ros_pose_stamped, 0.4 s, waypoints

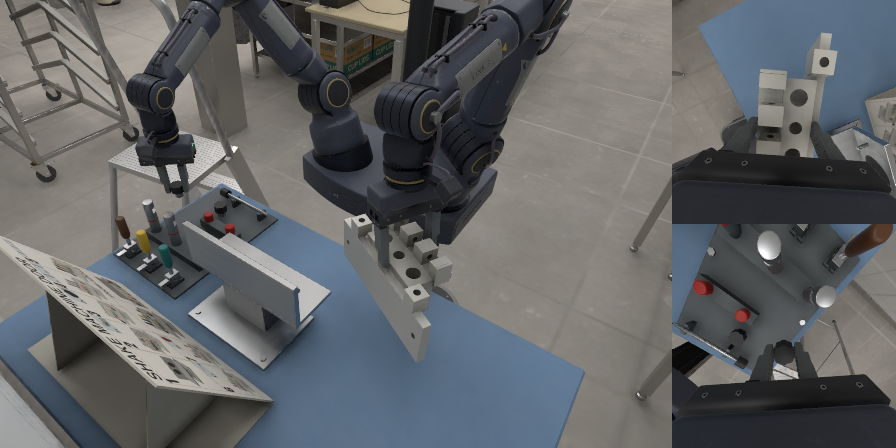R 482 -300 87, 0 0 -100, 67 -74 0, 29. L 460 272 206, 7 16 -98, 88 -48 -1, 74. Base. Camera 941 491 710, -60 -45 -66, -60 80 0
right_pose: {position: {x: 0.4820, y: -0.3002, z: 0.0869}, orientation: {x: -0.932, y: -0.362, z: 0.002, w: 0.001}}
right_gripper: {position: 0.0285}
left_pose: {position: {x: 0.4600, y: 0.2720, z: 0.2057}, orientation: {x: -0.857, y: -0.507, z: -0.072, w: 0.050}}
left_gripper: {position: 0.0739}
base: {forward: 0.0000, left: 0.0000, turn_left: 0.000}

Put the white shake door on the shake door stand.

right_pose: {position: {x: 0.4816, y: -0.3012, z: 0.0910}, orientation: {x: -0.767, y: -0.642, z: -0.001, w: 0.002}}
right_gripper: {position: 0.0003}
left_pose: {position: {x: 0.4384, y: 0.1791, z: 0.2084}, orientation: {x: -0.786, y: -0.612, z: -0.069, w: 0.055}}
left_gripper: {position: 0.0639}
base: {forward: 0.0000, left: -0.0002, turn_left: 0.000}
